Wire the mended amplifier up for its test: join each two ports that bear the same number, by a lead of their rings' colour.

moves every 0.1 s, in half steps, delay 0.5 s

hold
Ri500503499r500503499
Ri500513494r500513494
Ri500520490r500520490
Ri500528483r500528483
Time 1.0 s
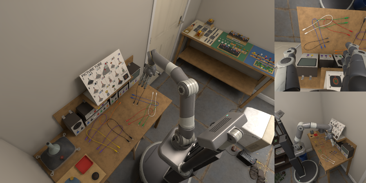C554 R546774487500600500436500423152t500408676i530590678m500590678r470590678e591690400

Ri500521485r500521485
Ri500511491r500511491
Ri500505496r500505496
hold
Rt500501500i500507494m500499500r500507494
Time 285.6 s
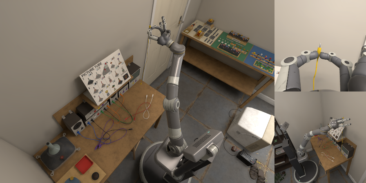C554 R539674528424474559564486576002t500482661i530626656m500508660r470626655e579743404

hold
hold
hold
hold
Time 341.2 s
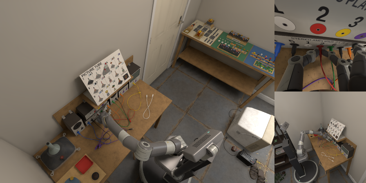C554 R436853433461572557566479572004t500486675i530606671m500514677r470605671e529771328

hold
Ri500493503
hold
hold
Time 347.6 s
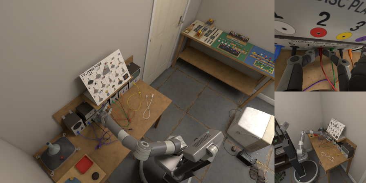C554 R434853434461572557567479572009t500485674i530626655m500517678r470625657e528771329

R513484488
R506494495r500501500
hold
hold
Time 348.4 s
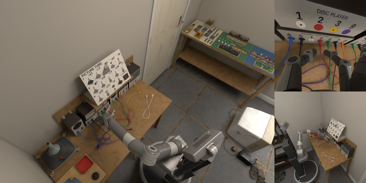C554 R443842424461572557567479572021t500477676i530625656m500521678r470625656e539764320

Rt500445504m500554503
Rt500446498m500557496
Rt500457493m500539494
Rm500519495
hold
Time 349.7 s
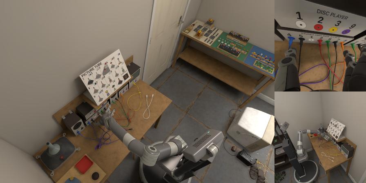C554 R443842424461572557567479572152t500409677i530625656m500590678r470625657e539764320

Rt500511500m500478500
Rt500511499m500484499
Rt500513498m500488498
Rt500513496m500491497
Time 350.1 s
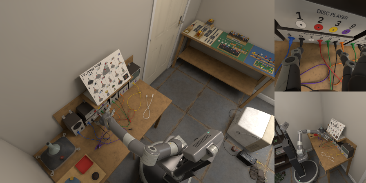C554 R443842424461572557567479572108t500435684i530625656m500566684r470625657e539764320

Rt500514496m500493497
Rt500514495m500494497
R501498499t500491495m500509492
R511492498500502500500t500484495m500506478
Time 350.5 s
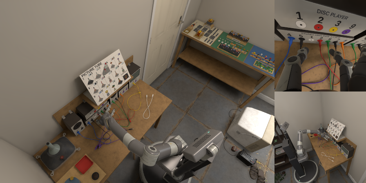C554 R443842424461572557567479572070t500448685i530625656m500541686r470625657e539764320

R524486500500506500500t500491489
R550486513499512501500t500503485m500500487
R574490530497520500500t500508482m500493496
R589494546496526498500t500509487m500488499
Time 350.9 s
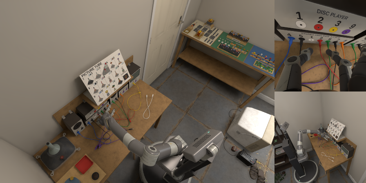C554 R443842424461572557567479572040t500465681i530625656m500529682r470625657e539764320

R594500555496530498500t500507493
R598504562497532500500t500505498m500495500
R596504564497530500500t500504500m500498500
R595504562497530500500t500504500m500499500
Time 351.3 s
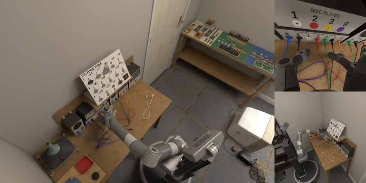C554 R448839425463572559570480569052t500458671i530625656m500533661r470625657e541762317

R595506562497530500500t500504501
R595506562497530500500
R595506565497530500500t500505499i500497503m500494498r500498501
R594506563497530500500t500503500i500500501m500499500r500499500
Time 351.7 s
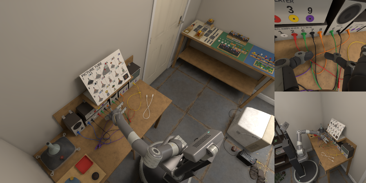C554 R469839437476574563583482553031t500468657i530625656m500522660r470625657e542762317

R595506562499530501500t500504499i500498502m500495498r500499500
R595506562499530501500t500508497i500496503m500489495r500495504
R595504562499530501500t500502500i500501499m500503501r500502499
R596506564499530501500t500500501
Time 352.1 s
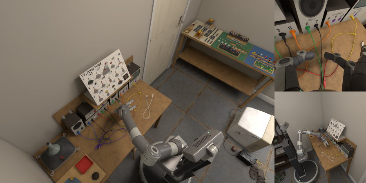C554 R491840451490575565593484533026t500472658i530625656m500521660r470625657e539763320

R596506564497530503500i500505496
R594508563497530503500i500504496
R591510563499530501500i500502498
R584514559499526501500
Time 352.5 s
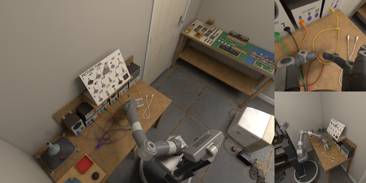C554 R512842465504577564598485511015t500477657i530622660m500515657r470622658e534764329

R573518553499522501500
R549520539500514500500
R524520524500508500500
hold
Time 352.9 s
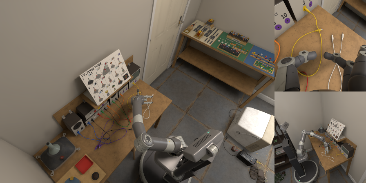C554 R533843480517578560599487489020t500477658i530623658m500521660r470625657e529766343

R501502501
R500500500
hold
hold
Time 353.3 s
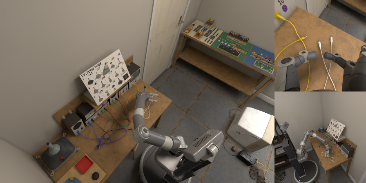C554 R549847491526579555595488473021t500477658i530625657m500521660r470625657e525769357

hold
R503504503500498500500
R504510507500496500500
R506518516500492500500
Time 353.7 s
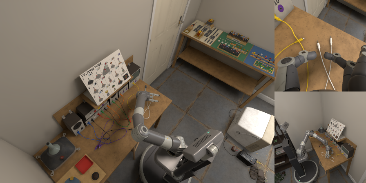C554 R550848492527579555595488471021t500477658i530625657m500521660r470625657e524770359

R510528523501490501500
R514538528501488501500
R513542529500486500500
R508540520500490500500
R504538510
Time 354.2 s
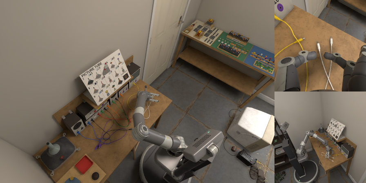C554 R551850493526579555595488473021t500477658i530625657m500521660r470625657e525769360

R501528504500498500500
R501518501
R500508500
hold
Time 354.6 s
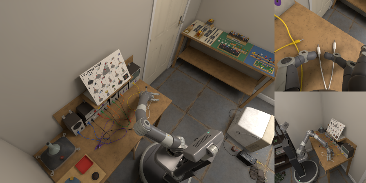C554 R553857499521579557598488481021t500477658i530625657m500521660r470625657e528766368

R501506499500500500500
hold
hold
R501504499t500503501m500496500
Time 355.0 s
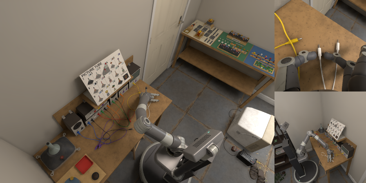C554 R553864501519579558598488484020t500477657i530625657m500521660r470625657e529766372

Rt500504501m500495500
Rt500504501
Rt500503501m500495500
Rt500503501m500495500
Rt500503501m500495500
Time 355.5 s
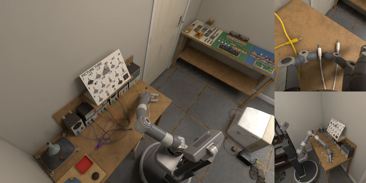C554 R553864501519579558598489484020t500478657i530625657m500521660r470625657e529766373

Rt500503500m500495500
Rt500504500m500499500
Rt500503498i500499501m500494496r500499501
Rt500511493i500494505m500481487r500496504
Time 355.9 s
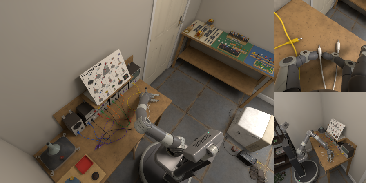C554 R553864501519579558598489484012t500481657i530625657m500516660r470625657e529766373

Rt500518487i500493506m500470476r500492506
Rt500521486i500492506m500467474r500491507
Rt500522485i500492506m500466473r500492506
Ri500492506r500492506
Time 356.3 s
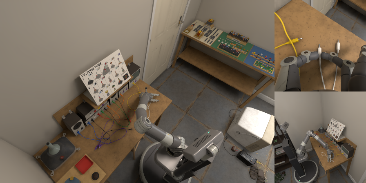C554 R553864501519579558598489484005t500484658i530625657m500512660r470625657e529766372

Ri500492505m500466473r500492506
Rt500523484i500492505
Ri500492505r500492506
Ri500508494r500507494
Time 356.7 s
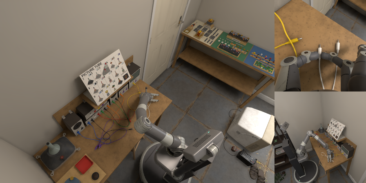C554 R553864501519579558598488484004t500484658i530618662m500511660r470620661e529766372

Ri500519486r500514487
Rr500517484
Ri500512490r500509491
Rr500499501
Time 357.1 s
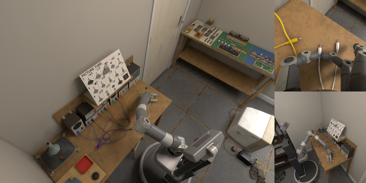C554 R554863501520579558598488484004t500484658i530608669m500511660r470617663e528766372

Rr500494506
Rr500495505
hold
hold
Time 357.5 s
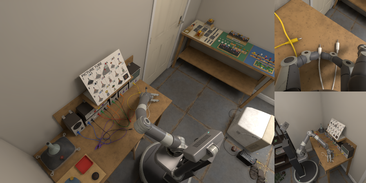C554 R554863501519579558598488484004t500484658i530622660m500511660r470629653e529766372

hold
R500494500
R499478499
R499452493
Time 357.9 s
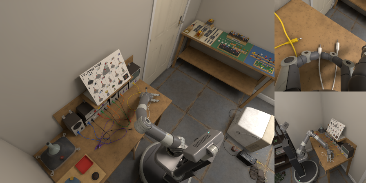C554 R553864501519579558598489484004t500484658i530626655m500511660r470627654e529766372

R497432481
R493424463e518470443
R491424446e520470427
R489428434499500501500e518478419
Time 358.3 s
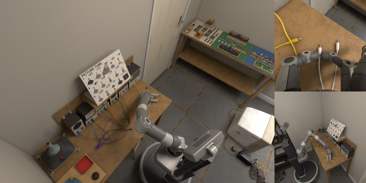C554 R553862501519579558598488484004t500484659i530626655m500511660r470626656e529766372

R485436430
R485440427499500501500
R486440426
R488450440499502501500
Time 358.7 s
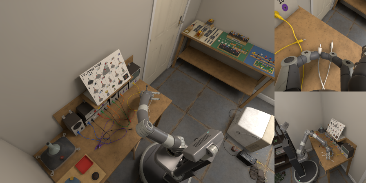C554 R552848495519579558598489484003t500483660i530626655m500510660r470626656e532761364

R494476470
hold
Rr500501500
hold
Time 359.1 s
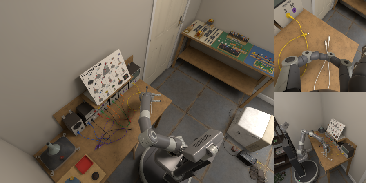C554 R549833479517580558598490484000t500487658i530626655m500504655r470626656e536757345

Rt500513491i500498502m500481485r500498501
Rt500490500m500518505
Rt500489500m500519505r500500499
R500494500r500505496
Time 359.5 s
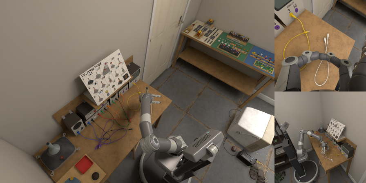C554 R548829473517580558598490484000t500487658i530626655m500504655r470626656e538757336

R500488500r500505496
R500478500
R500470500m500501500r500502498
R500472500
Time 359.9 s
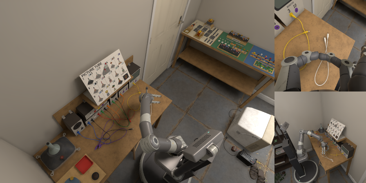C554 R548829473518580557598490484001t500484657i530625657m500508656r470621660e538757336

R500478500t500501500m500499500
R500488500
hold
R501500501
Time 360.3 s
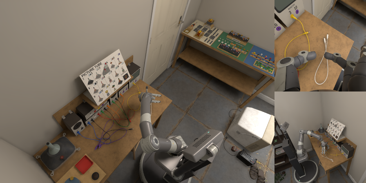C554 R548825473518580557598490484023t500476657i530624657m500522660r470624657e539756336

hold
hold
hold
hold
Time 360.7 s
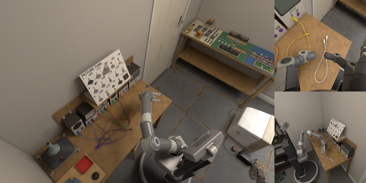C554 R548821473517580557598490484022t500476657i530624657m500521660r470625657e540756335

hold
R500502500
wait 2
R507508507500502500500
R515520519500506500500
R527540535500512500500
R538556547501516499500
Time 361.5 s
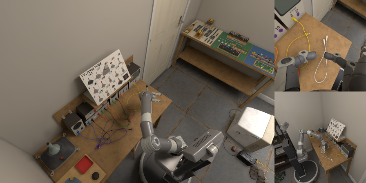C554 R548821473518580557598490484021t500477657i530624657m500521660r470625657e540756335

R546568559500520497500
R550572563500522497500
R547572560501520499500
R540564553501516499500
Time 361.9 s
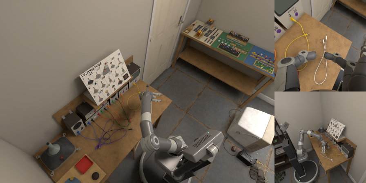C554 R550823475519580557598490481021t500477657i530624657m500521660r470625657e538756338

R528546537501512499500
R516530521
R504512507
hold
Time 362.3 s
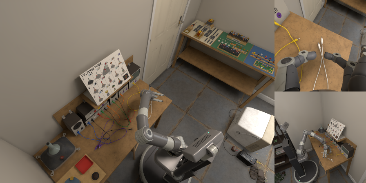C554 R560838487528580553594489467021t500477657i530624657m500521660r470625657e529764354

hold
hold
hold
R503504503
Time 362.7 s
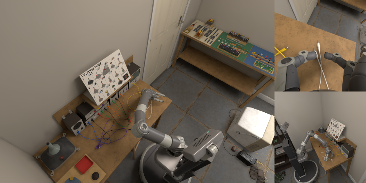C554 R566849496534579551590488459021t500477657i530624657m500521660r470625657e525771366

R507510507
R511520515500496500500
R513528518500494500500
R517536522500494500500
R516542523500494500500
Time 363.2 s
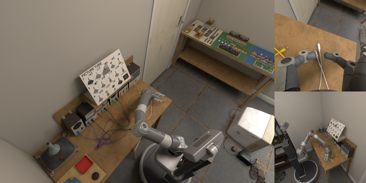C554 R566849496534579551590488459021t500477657i530624657m500521660r470625657e525771367

R513542518
R508538509501498501500
R503528503
R500516500500498500500
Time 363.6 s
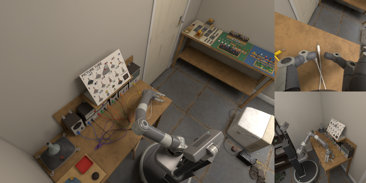C554 R569854500532579552591488461021t500477657i530624657m500521660r470625657e525771371

R499510499t500500501
hold
Rt500499502
hold
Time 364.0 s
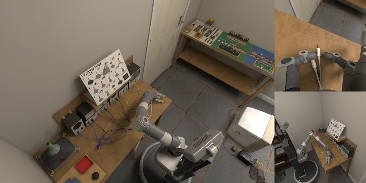C554 R571863503531579553592488463021t500477657i530624657m500521660r470625657e527771378

Rt500502502m500496500
Rt500503501m500495500
Rt500503501m500495500
Rt500503501m500495500
Rm500495500
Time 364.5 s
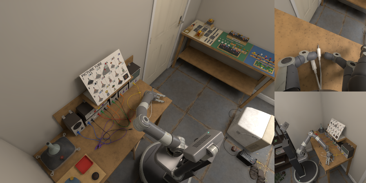C554 R571863503530579553593489464020t500478656i530624657m500521660r470625657e527771378

Rt500502501m500495500
Rt500503501m500495500
Rt500503501m500495500
Rt500506497i500497503m500488493r500497503
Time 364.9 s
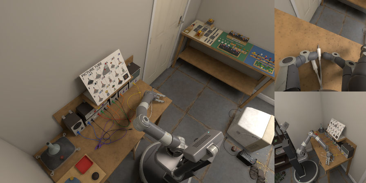C554 R571863503530579553593489464013t500481657i530624657m500517660r470625657e527771378

Rt500514490i500494505m500476482r500493506
Rt500521485i500493506m500467472r500493506
Ri500492506r500492506
Rt500523485i500492506m500465472r500492506
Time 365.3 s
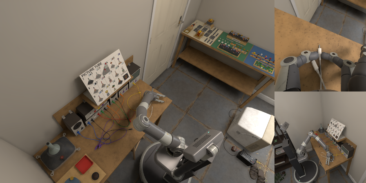C554 R571864503530579553593489464006t500483657i530624657m500512660r470625657e527771378

Rt500523484i500492506r500492506
Ri500492505r500492506
Ri500492505
Ri500513490m500465471r500509492
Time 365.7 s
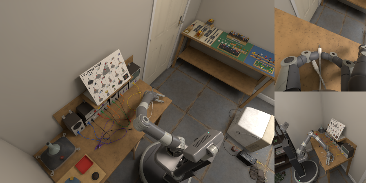C554 R571864503530579553593489464004t500484658i530619661m500512660r470621660e527771378

Ri500518487r500516485
Ri500517487r500516484
Rr500508492
Rr500497503
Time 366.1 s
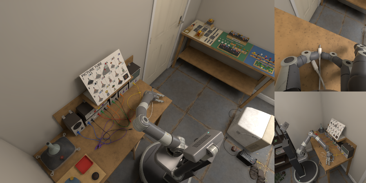C554 R571864503531579553593488464004t500484658i530610668m500511661r470618663e527771378

Rr500495505
hold
hold
hold
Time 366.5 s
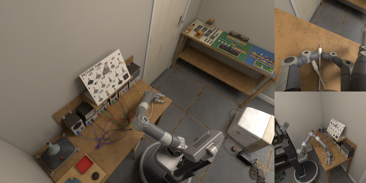C554 R571864503531579553593488464004t500484658i530624658m500512661r470631650e527771378

hold
R500496500
R500480497
R498454491
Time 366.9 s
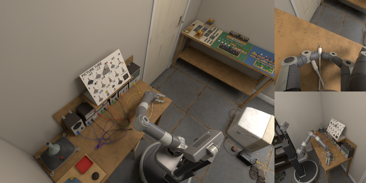C554 R571864503530579553593489464004t500484658i530626656m500512661r470628654e527771378

R492432483
R485426465500498500500
R477428448499496501500
R473434438499496501500
R472440434499496501500e515474416
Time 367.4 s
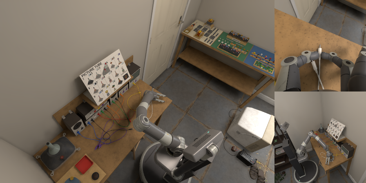C554 R571860503530579553593488464004t500484658i530626656m500511661r470627655e527770377

R469444431499496501500e518480413
R469444428e518488413
R468444429499498501500e516496414
R468444429499496501500
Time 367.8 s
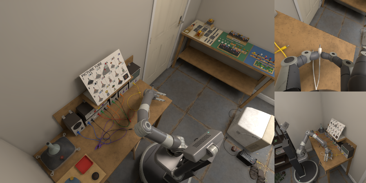C554 R568846495529579553593489466004t500484658i530626656m500511661r470627655e529764365

R470444429499496501500
R469444428499496501500
R468444429497496500500
R466444431497496500500
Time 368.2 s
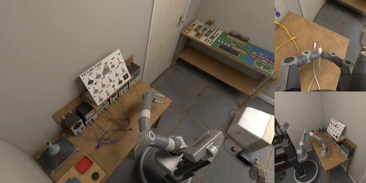C554 R560832478526580554595490469004t500484658i530626656m500511661r470627655e533760346

R463446430
R462446429499498501500e527510440
R456448432499496501500e529508446
R455452433499496499500e525512453
